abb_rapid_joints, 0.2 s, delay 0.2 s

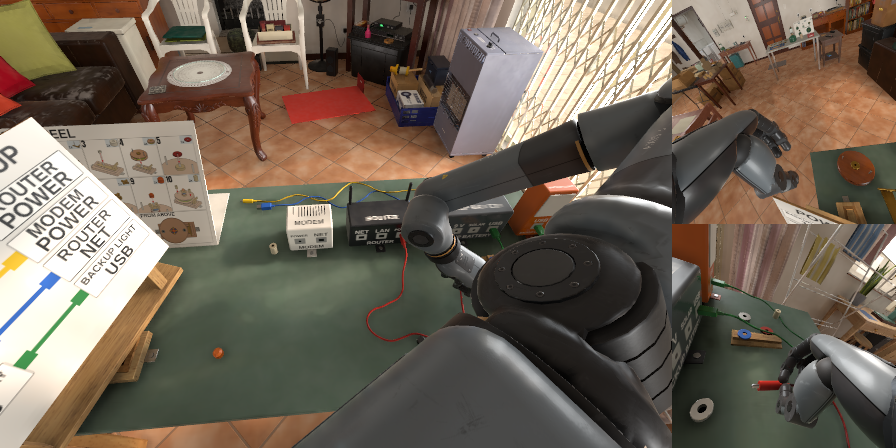R joints 52 106 -96 122 -105 83 10, 221 -453 36, 7 -17 -98, -89 -45 1, 0, tips 16 35 107, 24 49 109, 6 43 70, -13 41 62. L joints 116 108 -78 103 -99 111 -84, 459 402 498, 26 -13 -96, -18 -98 9, 30, tips 17 -23 123, 26 -70 124, 6 -70 124, -15 -70 121. Torso joints 663. Base. Head -35 50. Camera 113 -44 614, 53 -37 -77, -57 -82 0
T_ROB_R: MoveAbsJ [51.8,105.9,-95.9,122.0,-105.4,82.7,10.1], vmax, fine, tool0;
T_ROB_R: g_MoveTo 0.0;
T_ROB_R: Set_thumb [15.6,35.4,107.4];
T_ROB_R: Set_index [24.1,49.1,109.2];
T_ROB_R: Set_middle [5.6,43.3,70.0];
T_ROB_R: Set_ring [-13.3,41.4,62.4];
T_ROB_L: MoveAbsJ [116.0,107.7,-78.3,103.4,-98.9,110.6,-84.4], vmax, fine, tool0;
T_ROB_L: g_MoveTo 30.4;
T_ROB_L: Set_thumb [16.8,-23.0,123.3];
T_ROB_L: Set_index [25.6,-69.7,124.3];
T_ROB_L: Set_middle [5.6,-70.0,124.5];
T_ROB_L: Set_ring [-14.6,-69.9,121.3];
Set_torso [663.5];
Set_base [0.0,0.0,0.0];
Set_head [-35.0,50.1];

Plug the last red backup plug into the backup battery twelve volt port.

T_ROB_R: MoveAbsJ [59.4,101.7,-100.7,112.4,-103.1,83.4,3.1], vmax, fine, tool0;
T_ROB_R: Set_thumb [17.5,40.1,105.7];
T_ROB_R: Set_index [23.1,44.0,105.8];
T_ROB_R: Set_middle [5.6,43.5,69.4];
T_ROB_R: Set_ring [-13.4,41.3,62.5];
T_ROB_L: MoveAbsJ [116.1,107.7,-78.3,103.3,-98.9,110.6,-84.5], vmax, fine, tool0;
T_ROB_L: g_MoveTo 30.6;
T_ROB_L: Set_thumb [16.8,-23.3,123.2];
T_ROB_L: Set_middle [5.6,-69.3,124.5];
T_ROB_L: Set_ring [-14.8,-70.0,121.3];
Set_head [-34.8,50.0];
